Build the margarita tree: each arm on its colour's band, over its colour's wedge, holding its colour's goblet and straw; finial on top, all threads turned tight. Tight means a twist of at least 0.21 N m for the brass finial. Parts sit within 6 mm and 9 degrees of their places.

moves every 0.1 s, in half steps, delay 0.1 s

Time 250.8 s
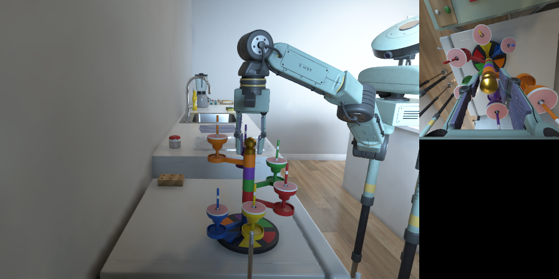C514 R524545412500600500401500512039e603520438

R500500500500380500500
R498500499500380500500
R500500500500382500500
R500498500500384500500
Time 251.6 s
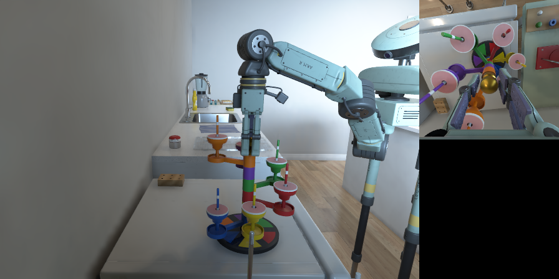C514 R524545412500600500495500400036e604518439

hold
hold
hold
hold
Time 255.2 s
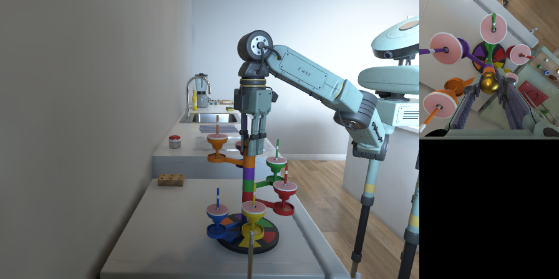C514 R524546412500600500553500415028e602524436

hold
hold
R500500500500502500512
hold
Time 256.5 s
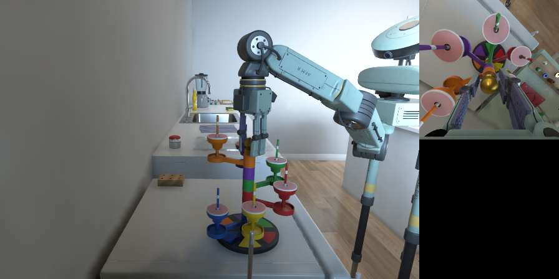C514 R524546412500600500568500427039e602524436

R500498500500384500500
R500498500500382500500
R500500500500382500500
R500502500500394500500
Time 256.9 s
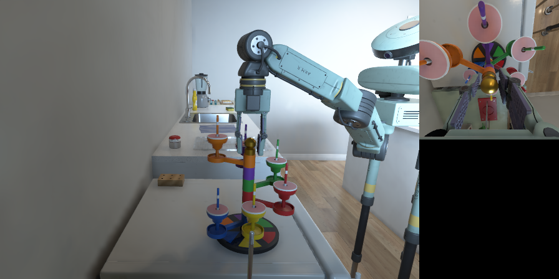C514 R524545412500600500600500502039e602524436

R500500500500416500500
R500500500500450500461
R500500500500478500500
hold
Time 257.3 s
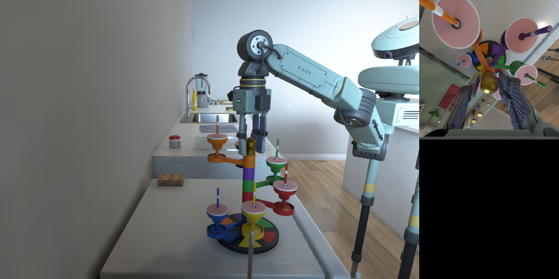C514 R524546412500600500580500560038e602523437

hold
R500500500500500500500
hold
hold
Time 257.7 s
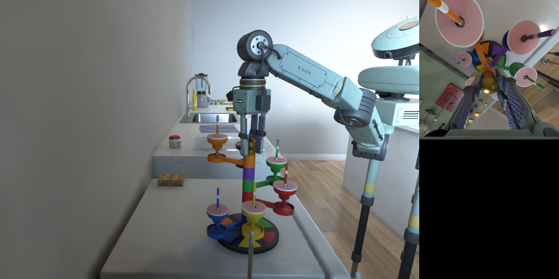C514 R524546412500600500579500561027e602523437

hold
R500500500500514500500
R500500500500536500500
R502500501500568500500
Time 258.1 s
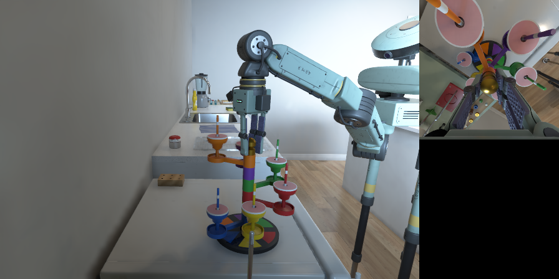C514 R524546412500600500580500559027e602523437

R500500500500598500500
R500500500500614500500
R500500500500622500500
R500500500500622500500
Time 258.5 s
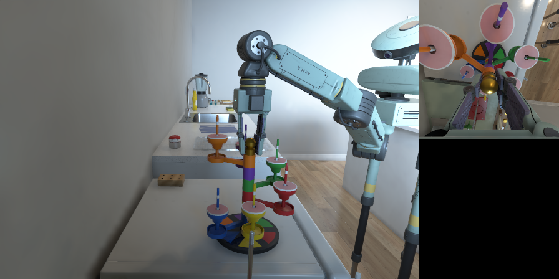C514 R524546412500600500600500501028e602524436

R500500500500622500500
R500500500502610501500
R500500500502586501500
R500500500499556502500
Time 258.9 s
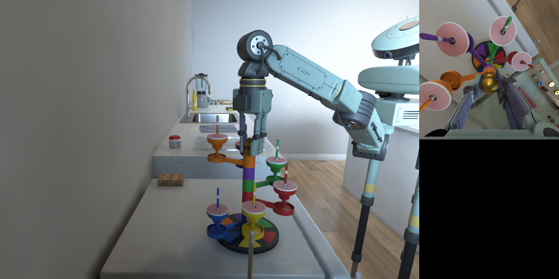C514 R524546412500600500568500426028e601525436

R500500500499526502500
hold
hold
R500500500500504500521
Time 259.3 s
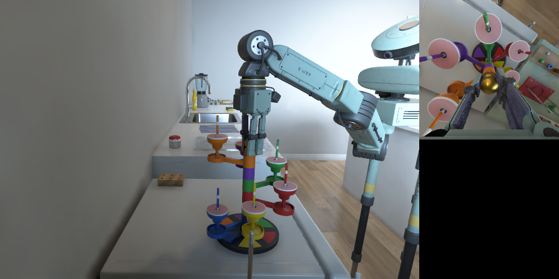C514 R524546412500600500548500412027e602525435

hold
hold
hold
hold
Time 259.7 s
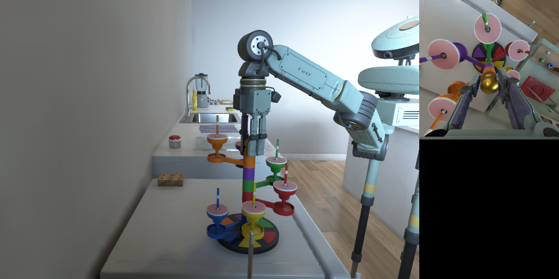C514 R524546413500600500547500412044e602525435

hold
R500500500500498500500
R500500500500494500500
R500500500500484500500
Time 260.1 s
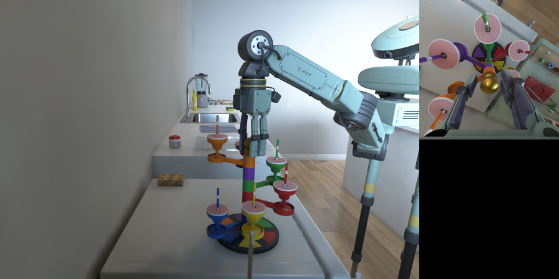C514 R524546413500600500547500412048e602525435

R500498500501462498500
R500496500503440499500e493490512
R498496499503424499500
R500494500503416497500
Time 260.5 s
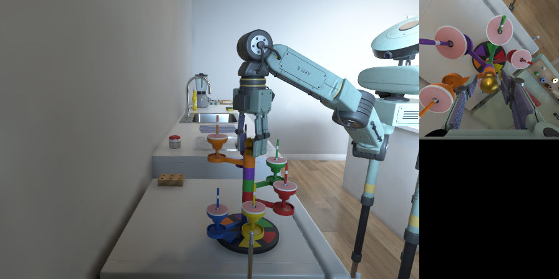C514 R524545412501600501579500438048e601524438

R500496500506414496500e489492519
R501496498507412498500
R501494498509412499500
R501494498511414500500
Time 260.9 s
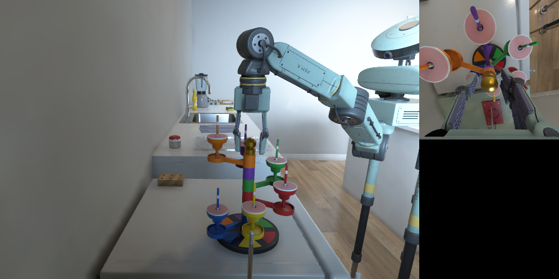C514 R524544412500600507600500498048e599523440

R501496498512414502500
R503494499513414505500
R503492499512416507500e556486465
R502494501514416509500e568480461
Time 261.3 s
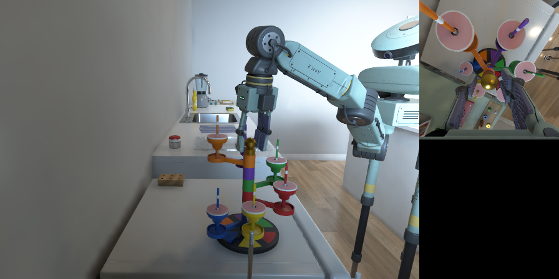C514 R524543412490599513581500558048e606521434

R502496501512416513500e578492452
R504494501512416515500e577510448
R506484500509426516500e562522453
R511470500507438515500e549520465
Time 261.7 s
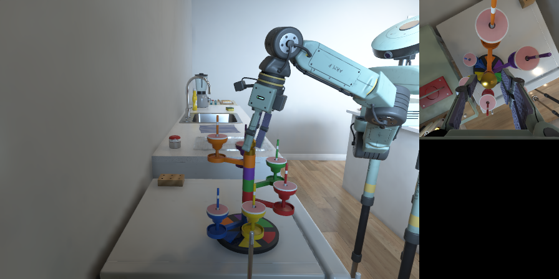C514 R525541412473596510535500594048e621522424

R518446498504460512500e527504484
R525428495502482505500e504490506
R530418494e489476519
R531414497e480474527
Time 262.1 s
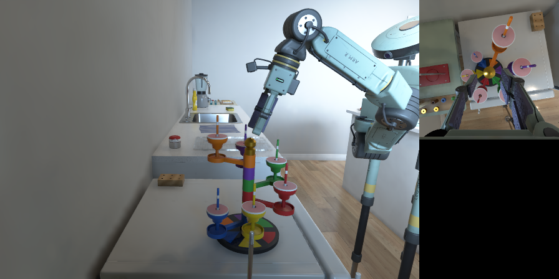C514 R530527411466594506516500599048e624520424

R529418496e477470532
R527428497
R516452497
R509476499
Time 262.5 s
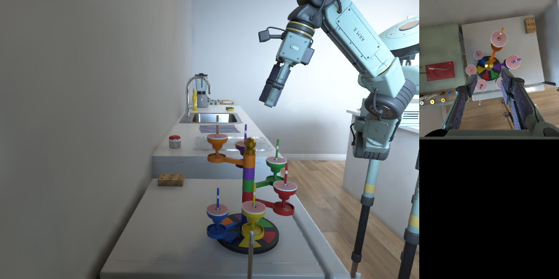C514 R536512411466594506517500599048e620514431

R503494499
hold
hold
hold
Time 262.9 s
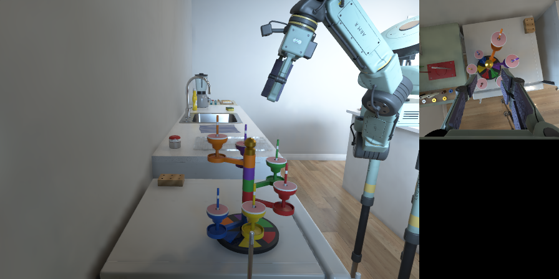C514 R536511410466594506517500599048e620513432

hold
hold
hold
hold
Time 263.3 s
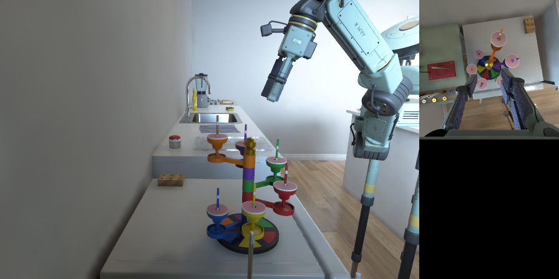C514 R536511410466594506517500599048e620513432

hold
hold
hold
hold
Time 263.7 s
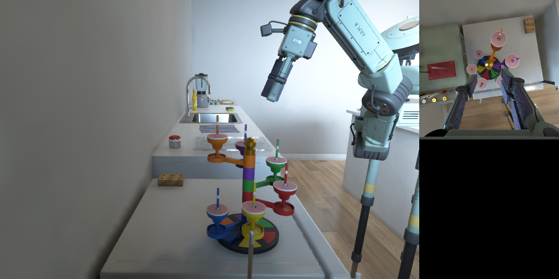C514 R536511410466594506517500599048e620513432

done
